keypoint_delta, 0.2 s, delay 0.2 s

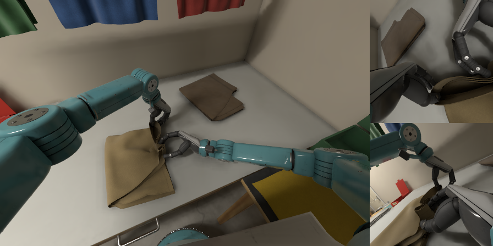R -77 491 284, -90 27 -34, -37 -6 93, 41, tips 15 19 124, 21 75 125, 4 75 125. L -123 497 418, -40 90 -16, -71 -42 -57, 20, tips 15 -29 124, 21 -64 125, 4 -64 125. Base. Head -12 50. Camera 1370, 0 77 64, 100 0 0

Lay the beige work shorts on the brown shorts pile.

R520500506499499504502500496t500500500i500501500m500500500 L513499505518511508514503504t500500500i500500500m500500500 B500500500 E500500
